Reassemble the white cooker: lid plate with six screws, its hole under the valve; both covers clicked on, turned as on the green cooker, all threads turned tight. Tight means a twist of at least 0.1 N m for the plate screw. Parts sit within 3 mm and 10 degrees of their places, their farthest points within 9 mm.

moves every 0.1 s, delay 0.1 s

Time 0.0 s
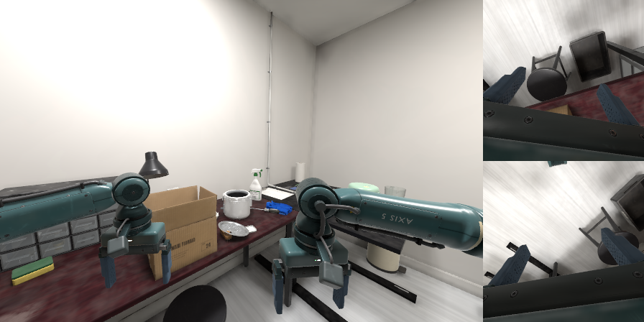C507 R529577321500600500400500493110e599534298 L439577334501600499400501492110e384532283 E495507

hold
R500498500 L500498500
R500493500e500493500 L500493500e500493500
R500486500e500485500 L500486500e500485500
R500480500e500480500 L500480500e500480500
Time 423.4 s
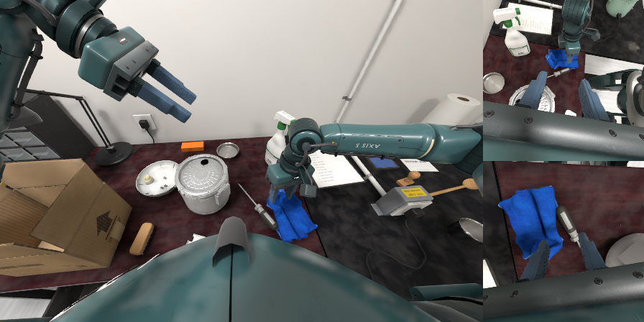C547 R525607314493599490407490466046e600545301 L474536319571571502503501400050e385547293 E498547

R492512502507484497500
R491516501506486497500
R492530501503491498500
R494540501
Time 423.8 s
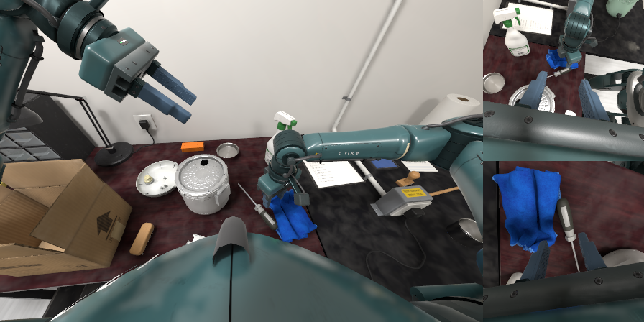C547 R521613315499600499417499444046e594546306 L474536319571571502503501400050e385547293 E498547

R497529500
R499510500
hold
hold
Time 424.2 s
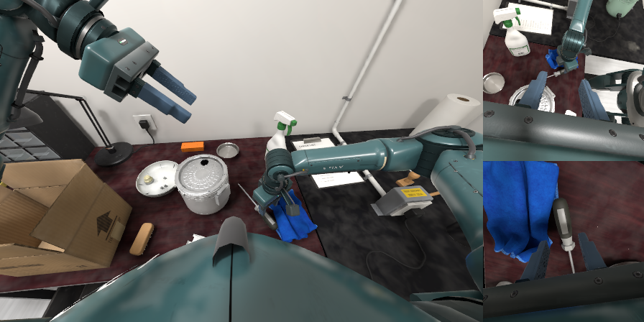C547 R519625316500600500419500442046e591552306 L474536319571571502503501400050e385547293 E498547

R494508507500501500500
R488516515501502500500
R487519517501502500500
R488519516500502500500
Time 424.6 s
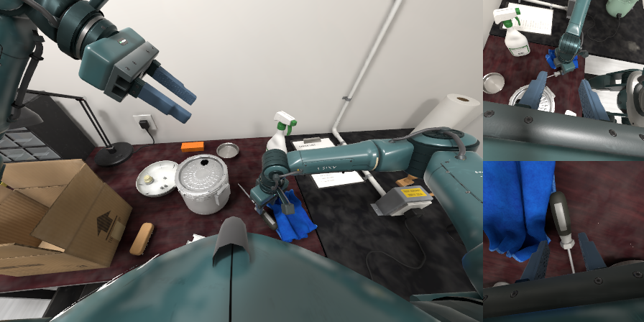C547 R517628319500600500418500443046e588554308 L474536319571571502503501400050e385547293 E498547

R492519510
R496516505
R498515502
R499514501
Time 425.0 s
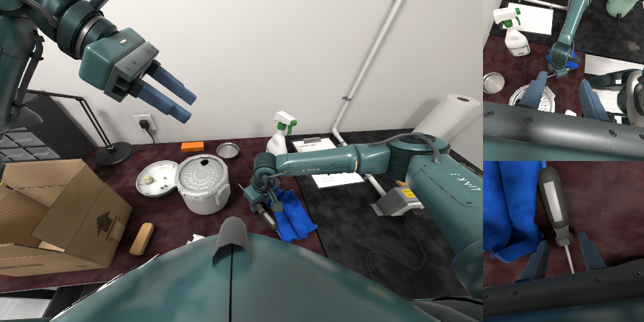C547 R513636323500600500417500444046e582559309 L474536319571571502503501400050e385547293 E498547

R500509500
hold
hold
R500500500
R500502500
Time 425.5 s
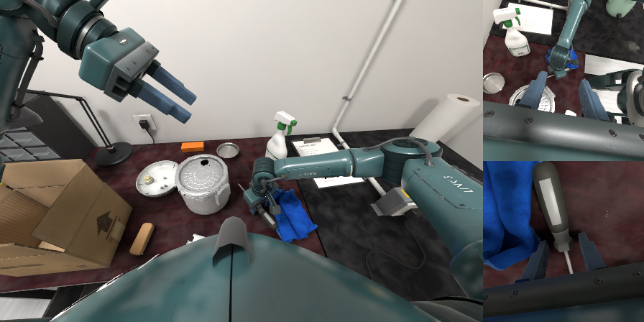C547 R513640324500600500417500444046e582561309 L474536319571571502503501400050e385547293 E498547

R500504500
R500504500
R500504500
R500505500
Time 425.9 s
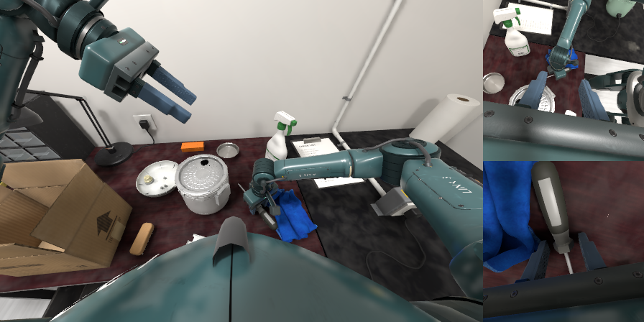C547 R513642324500600500417500444046e581561309 L474536319571571502503501400050e385547293 E498547

R500505500
R500505500
R500500500
hold
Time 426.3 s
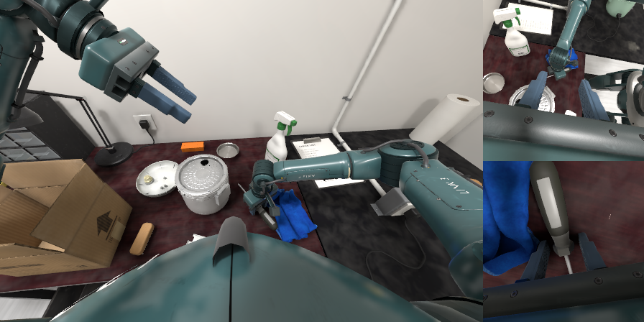C547 R513643324500600500417500444045e581562309 L474536319571571502503501400050e385547293 E498547

hold
hold
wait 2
R500499499500500500460
R500499499500500500460
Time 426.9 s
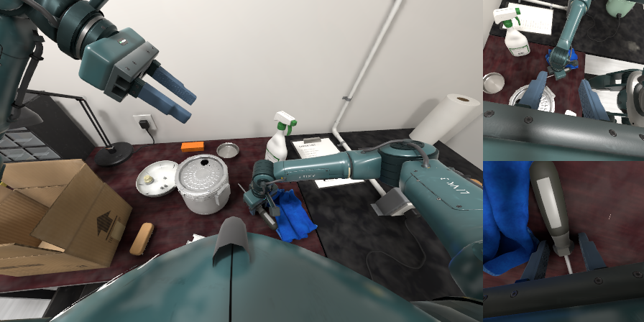C547 R513643324500600500417500444046e581562308 L474536319571571502503501400050e385547293 E498547

R500499500500500500460
R500499501500500500465
hold
R500500500
